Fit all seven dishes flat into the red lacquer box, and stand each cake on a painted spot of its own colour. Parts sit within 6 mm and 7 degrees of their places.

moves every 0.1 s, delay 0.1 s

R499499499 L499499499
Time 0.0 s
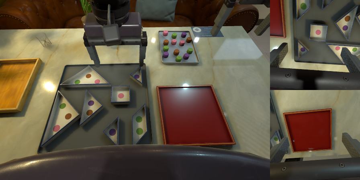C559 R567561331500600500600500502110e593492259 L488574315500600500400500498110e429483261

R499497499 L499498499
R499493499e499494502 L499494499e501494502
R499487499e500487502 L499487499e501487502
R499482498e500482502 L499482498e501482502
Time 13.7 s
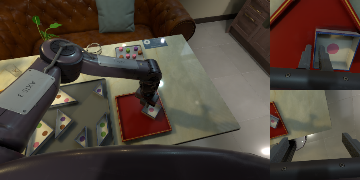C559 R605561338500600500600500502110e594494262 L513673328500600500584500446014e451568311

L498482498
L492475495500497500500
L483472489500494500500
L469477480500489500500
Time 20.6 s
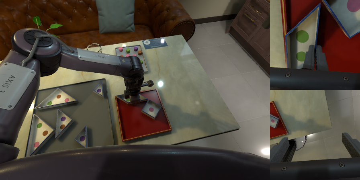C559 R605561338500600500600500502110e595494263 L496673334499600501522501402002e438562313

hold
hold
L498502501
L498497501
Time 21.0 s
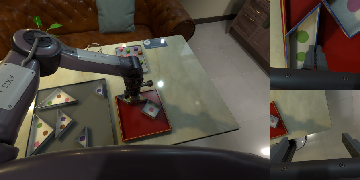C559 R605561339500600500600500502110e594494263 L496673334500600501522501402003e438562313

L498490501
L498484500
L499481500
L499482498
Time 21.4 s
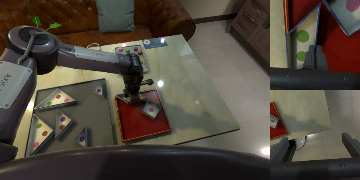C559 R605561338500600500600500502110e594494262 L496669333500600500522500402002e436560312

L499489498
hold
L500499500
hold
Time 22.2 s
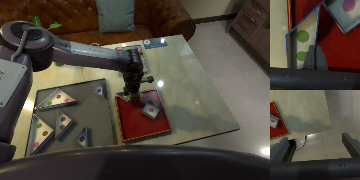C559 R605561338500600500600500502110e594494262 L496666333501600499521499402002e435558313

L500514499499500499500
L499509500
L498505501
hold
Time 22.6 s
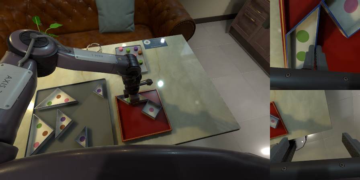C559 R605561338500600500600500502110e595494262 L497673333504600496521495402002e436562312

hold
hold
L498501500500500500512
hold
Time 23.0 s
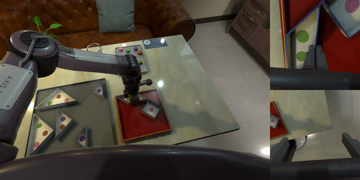C559 R605561338500600500600500502110e595494262 L497673333504600497521496402002e436563313

hold
L499501499499500500500
hold
L499500499
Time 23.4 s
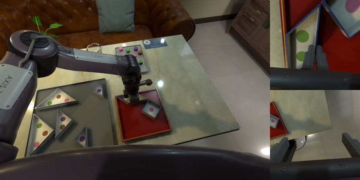C559 R605561338500600500600500502110e594494262 L496674334504600496521496402012e436563312

hold
hold
L499489499502500502500
L496480499504499504500
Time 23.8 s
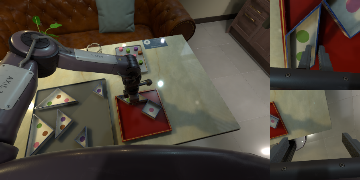C559 R605561338500600500600500502110e595494262 L496674333504600496521495402014e436563312

L488473493503497504500
L476471484501495502500
L462479475500491500500
L451488467500487500500e449490488
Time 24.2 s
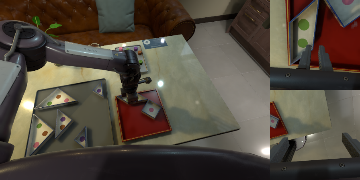C559 R605561338500600500600500502110e594494262 L491663330499600500525500403014e429556312

Re499501504 L446495463500483500500e447494482
Re499502504 L446498463499480500500e447498477
L446500463499478500500e448500471
L446500463500478500500
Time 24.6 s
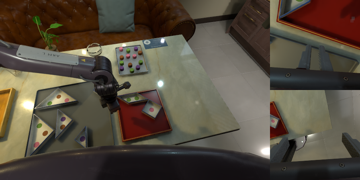C559 R605561338500600500600500502110e595494262 L469660315500600500548500413014e406553304

L445500463500479500500
L446500463499479500500
L451501466499482501500e456511442
Re498500503 L457502470500486501500e464515438
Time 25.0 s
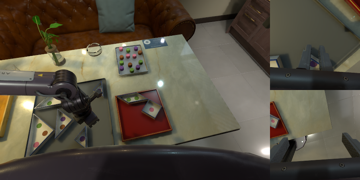C559 R606560338500600500600500502110e595494262 L445659299501600500575499433014e382553284

L465504476500490501500
L475504483500494500500
L487502492
hold
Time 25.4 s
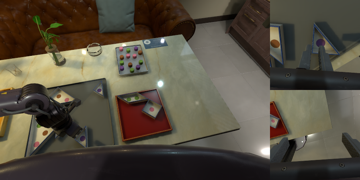C559 R606560339500600500600500502110e595494263 L430661289500600500584499446014e371557261

hold
hold
hold
hold
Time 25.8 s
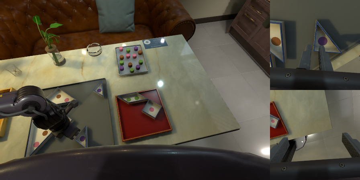C559 R606561339500600500600500502110e595494263 L429661289500600499585499447014e370557259

hold
hold
L501500500
hold
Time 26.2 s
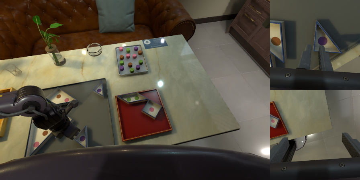C559 R606560338500600500600500502110e595494263 L429661289500600500585500447014e370557259

hold
hold
L499509498
L498519498500500501500
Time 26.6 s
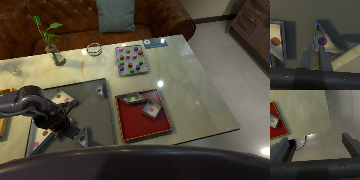C559 R606561338500600500600500502110e595494263 L429662289500600500585500447014e370557260

L498522499
L499522499e502510506
L499518499
L499512498
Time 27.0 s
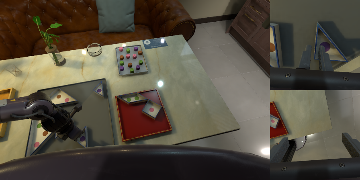C559 R606561338500600500600500502110e595494263 L428672288499600499585500447014e371561263

L500505499
hold
hold
L500499499501500500486
hold
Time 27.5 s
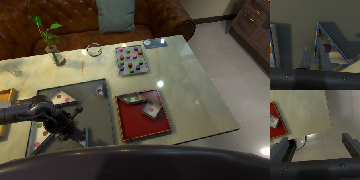C559 R606561338500600500600500502110e595494263 L428675288499600499584500446014e372563264

L500500499
hold
hold
hold
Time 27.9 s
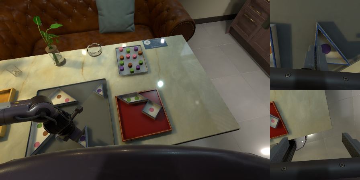C559 R606561339500600500600500502110e595494263 L428675288499600500584501446002e372562263

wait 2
L500489499
L501478500
L508472503500498500500
L517470507499496500500
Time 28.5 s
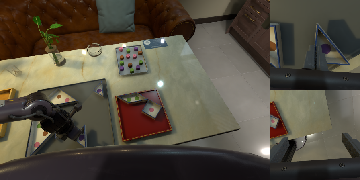C559 R606561338500600500600500502110e595494263 L429668289499600500585501447002e371561261

L529477514500492500500
L539488518500486500500
L543495520500479500500e530504554
L543498520500474500500
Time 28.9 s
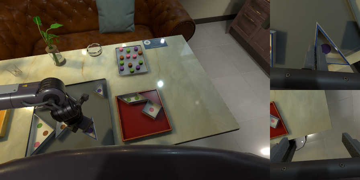C559 R606561339500600500600500502110e595494263 L443660296500600500593500462002e376561274

L542499519500470500500
L543499518500467500500
L543500519500466500500e540504535
L543500520501466499500e542499531
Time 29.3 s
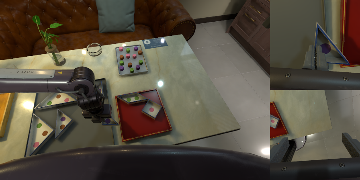C559 R606560338500600500600500502110e595494262 L462659304499600499600501508002e392563294

L542499520501467500500e543495528
L542499520500467500500e544496524
L542500520501467499500e543502518
L541501519501469499500
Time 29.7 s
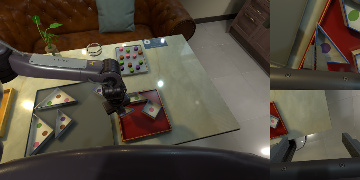C559 R605561338500600500600500502110e594494262 L481660314499600499583501556002e412562306

L539504518500475500500
L535507516500480500500
L528508513501486499500
L519508509501492499500
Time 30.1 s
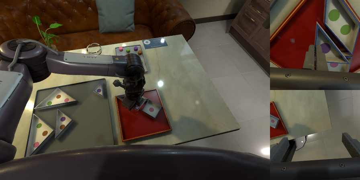C559 R605561338500600500600500502110e594494262 L498662322499600499558501582002e429567311

L509504504
L501501500
hold
hold
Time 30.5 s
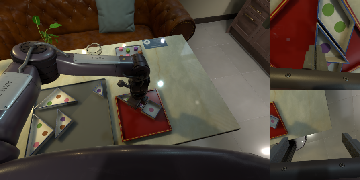C559 R605561338500600500600500502110e594494262 L502664324500600500554500584002e434569311

hold
hold
L497497498509499509500e527483505
L495495496518499518500e552468506
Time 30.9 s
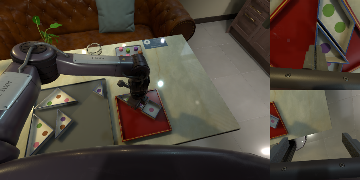C559 R605561338500600500600500502110e595494262 L501664324498600501553500585002e434569311

L494493494521500522500e568468499
L494493495519500521500e571475490
L496495498512500512500e545487490
hold
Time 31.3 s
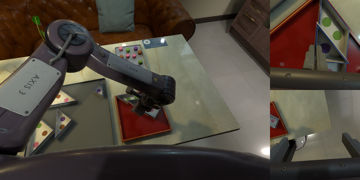C559 R605560338500600500600500502110e593494262 L499662322469591529555492583002e460556311

hold
L497500500500500500500
hold
L501500498
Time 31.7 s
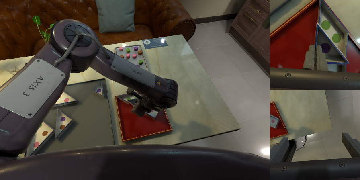C559 R605561338500600500600500502110e594494262 L499662322468590530555491583002e464555310

L501508497
L500516498500499500500
L499518499
L499515500
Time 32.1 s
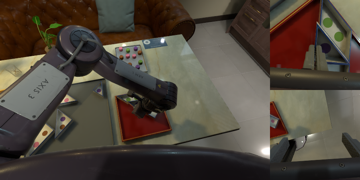C559 R605561338500600500600500502110e594494262 L499667322468590530554491584002e465558309

L502511502
L506505505
L507504503
hold
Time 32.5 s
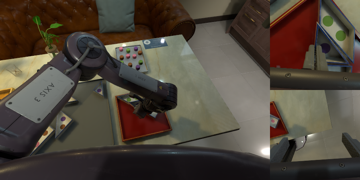C559 R605561338500600500600500502110e595494263 L500670324466589530554493584002e468561309

hold
hold
L503500501
L503496501
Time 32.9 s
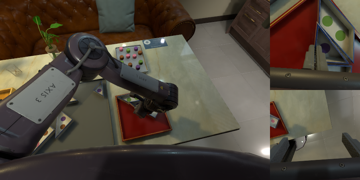C559 R605561339500600500600500502110e594494263 L501670324466589530554493584002e468562308

L500488500
L498482499
L497481499
L498483499
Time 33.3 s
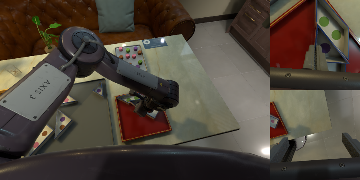C559 R605561338500600500600500502110e594494262 L501665324468590530554491584002e466559309

L499490499
hold
hold
hold
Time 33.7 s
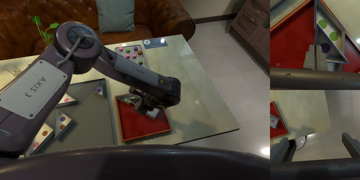C559 R605561338500600500600500502110e594494262 L501661324468590530554491584002e465556309

hold
hold
L498499498
hold
hold
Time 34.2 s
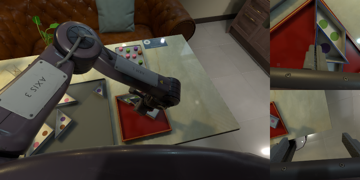C559 R605561338500600500600500502110e594494262 L501661323468590530554491584002e465556309

hold
L495499496
L493501493
L495509495
L497517498
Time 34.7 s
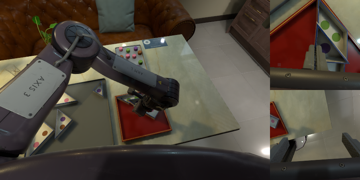C559 R605561338500600500600500502110e594494262 L499662322468590530554491584002e464556310

L499518499
L501515499
L504510502
L506506505
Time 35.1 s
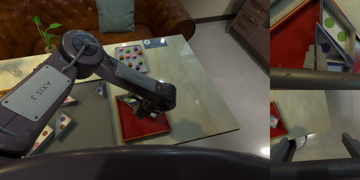C559 R605561338500600500600500502110e594494262 L499669322467590530554492584002e466561309

L506503505
hold
hold
hold
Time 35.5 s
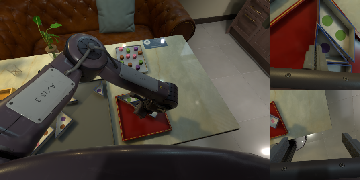C559 R605561339500600500600500502110e594494263 L501670324466589529554493584002e468562309

L501500501
L501496501
L500488500
L499482499e497487502
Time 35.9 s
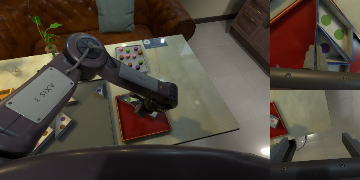C559 R605561338500600500600500502110e594494263 L501670324468590530554492584002e467562308

L498481498e497486502
L498483498e499489501
L498490499
hold
